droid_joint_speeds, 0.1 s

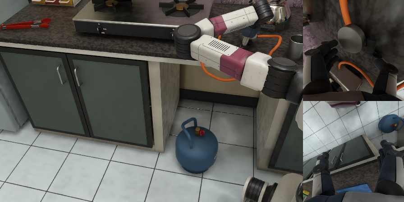R joints 170 6 82 108 -49 -75 4, 455 68 932, 0 0 -100, 0 100 0, 126, tips 0 -75 145, 23 74 147, 0 74 147, -23 74 147. L joints 113 85 110 123 -124 -87 57, 639 504 846, 49 39 -78, -77 -22 -60, 80, tips 0 49 144, 23 -47 147, 0 -49 146, -23 -48 146. Torso joints 20. Camera -555 130 1527, 59 46 -66, 58 -81 -6

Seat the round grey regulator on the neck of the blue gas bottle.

[0.01, 0.01, 0.00, 0.02, 0.00, 0.00, 0.01, 0.00, 0.000, 0.000, 0.000, 0.000, 0.000, 0.000, 0.000, 0.000, 0.000, 0.000, 0.000, 0.000, 0.11, 0.28, 0.07, 0.07, 0.26, 0.00, -0.09, 0.27, 0.000, 0.000, 0.000, 0.000, 0.000, 0.000, 0.000, 0.000, 0.000, 0.000, 0.000, 0.000, 0.000]
